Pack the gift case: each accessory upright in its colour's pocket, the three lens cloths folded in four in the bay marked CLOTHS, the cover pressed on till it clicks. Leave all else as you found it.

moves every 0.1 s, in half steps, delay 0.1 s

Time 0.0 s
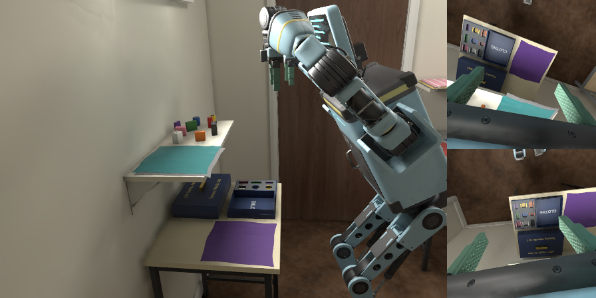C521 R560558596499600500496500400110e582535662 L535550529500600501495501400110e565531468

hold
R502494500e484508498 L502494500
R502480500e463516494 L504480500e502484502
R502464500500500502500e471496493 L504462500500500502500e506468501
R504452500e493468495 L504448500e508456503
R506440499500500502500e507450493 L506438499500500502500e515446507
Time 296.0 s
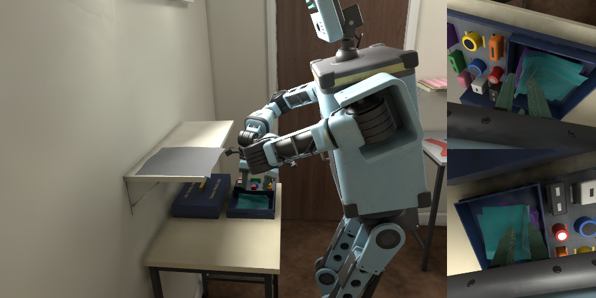C521 R506664576487599495515507599021e558587637 L529665571471592526476519405020e518595487

hold
hold
hold
L499500494
R502498500502500500500 L499496486500498500500
R504496498502498502500 L495492472498494498500
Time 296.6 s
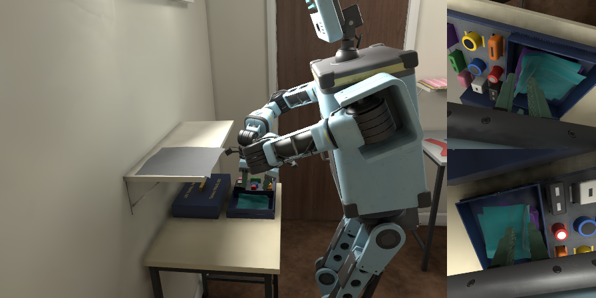C521 R506664576487599495515507599021e558587637 L529665570471592525476519405020e518595487

R506494495502494502500 L494490458498490496503
R508492497502492500500 L492488444495486494500
R508490495502492500500 L489484431493482495500
R510488495504490502500 L488480417493480495500
R514486495504488502504 L488478403493478493505
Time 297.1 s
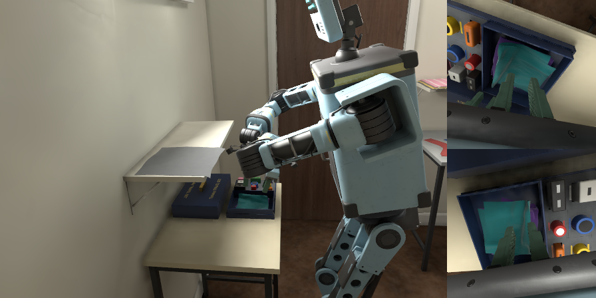C521 R508662575486599496509505599021e558586637 L527661556472594518489516402023e513593478

R513484493504488502500 L488476397493476491500
R513484493504486502500 L486474397493474491500
R513482489504480502500 L484474399493470489500
R513480487504476502503 L482472401493468489504
R513480485502472500500 L481472415495466488500
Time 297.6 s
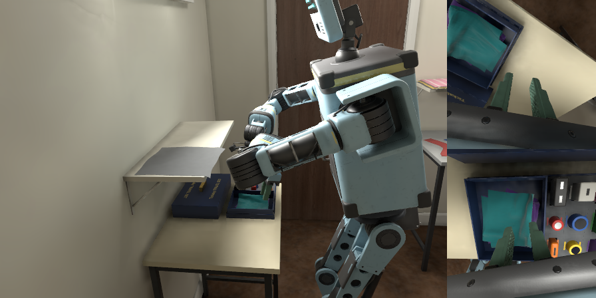C521 R512656572484599498491500600028e557584638 L523653525478597505518509402032e505589451

R510480483502468500500 L479474428497464488500
R508480483502464500500 L478476438499462490500
R510478481500464498504 L479476446501464490500
R510480479500466498500e488482497 L481476448501464490500
R508478479500464498500 L479476448501464492504
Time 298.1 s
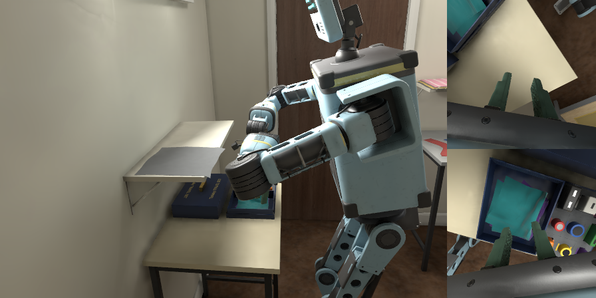C521 R515651567486599494459500591032e555580637 L517646508488599499552506415032e506586433

R508480481500464498500 L479476448503464492500
R510480481500464498503 L479476448503464492500
R510480481502466500500 L479476450505466491500
R508478483502466500500 L479476450505466491500
R510478481500464498500 L479476450505464491500
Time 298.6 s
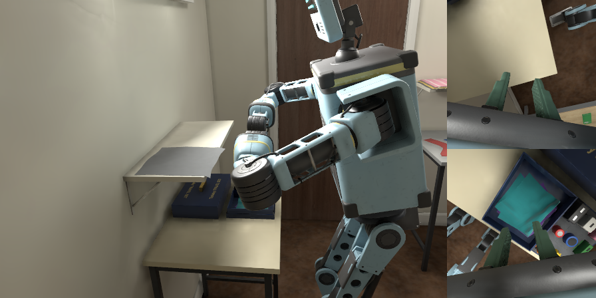C521 R517645562490599492431499572035e552577636 L512639494496600501578503437036e510583416

R508478481500464498504 L479476450505464491503
R508478481502464500500 L479476452505464493500
R508474479502464500500e481478488 L477470452507466493500
R503454474500466500500 L480454456508468495500
R499434468500468500505 L482438462508470495505
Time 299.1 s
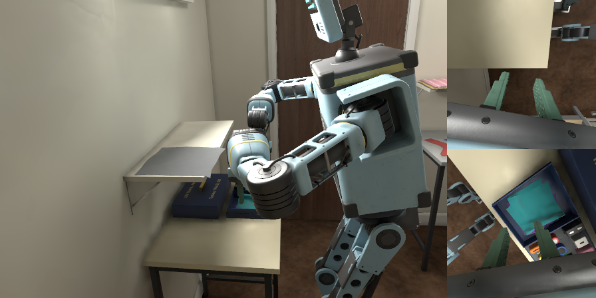C521 R519638556494599490412500547039e549573634 L506632481502600506593501464039e516579403

R492418465500472500500 L487428475506480495500
R488406461500480500500 L493420489504488498500
R484402461498486500500 L496418498502492500500
R484404463498486500504e473446471 L498418500502494500504
R484404465498486500500e475444468 L498418500502496500500
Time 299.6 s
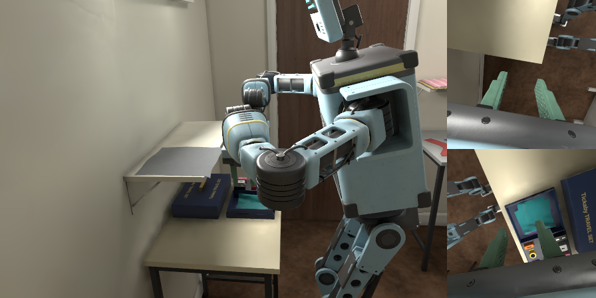C521 R516612545496599488404499527048e539559626 L504609477502599511598500479048e519568396

R480404464498488500500e477448466 L494420501502496500500
R466410465498488500500e478454462 L480424504504496498500
R447420471498490500500 L461432508504496498500
R424448481498494500500 L433456515
R407476493498496500503 L409480519500498500503
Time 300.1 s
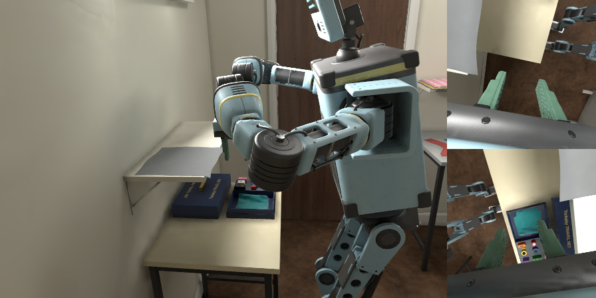C521 R507590537497599486401500517048e535548617 L497590478503599514598500482048e517561399

R396490500 L398492520
R394496503 L395496519
R396500502 L397498518
R400502504 L401500518
R408506505 L409504517
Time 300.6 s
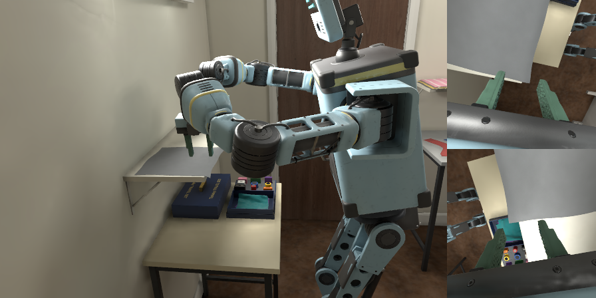C521 R476588537498599486401501516051e527548602 L467589483503599514598499483051e507559415

R418512504 L417512516500500502500
R436522504 L437522512
R452530505 L453530509
R464534506 L464532506
R472532505 L472532505
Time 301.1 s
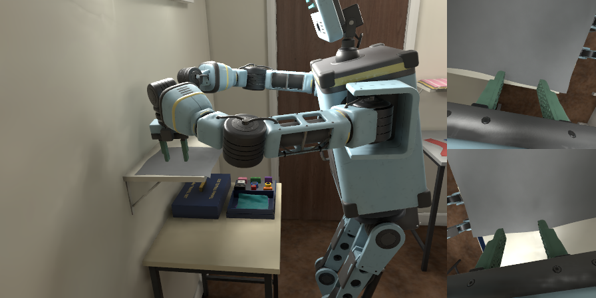C521 R461593538498599486401501516051e523550592 L452594486503599514598499483051e503559425

R482524504 L482524504
R490516501 L490516503
R496508500 L496508502
R498504500
L500500500
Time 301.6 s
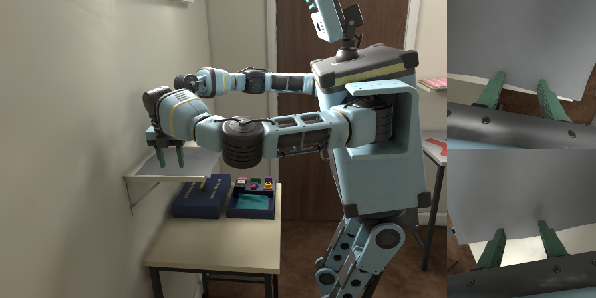C521 R457597539498599486401500516051e523553588 L448598487502599514598500483051e503561428

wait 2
R500502500 L500502500
R500506500 L500506500
R500510502 L500512500
R500514502 L500514500
R500516502 L500516500
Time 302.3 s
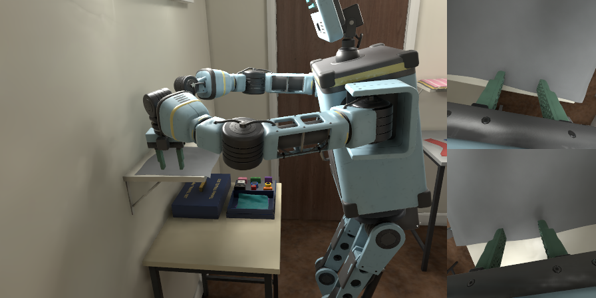C521 R457599539498599486401500516051e522553589 L448600487503599514598500483051e503561428

R500516502 L500516500
R500512500 L500512500
R502508500 L500508500
hold
R500504500500500500497 L500502500500500500497
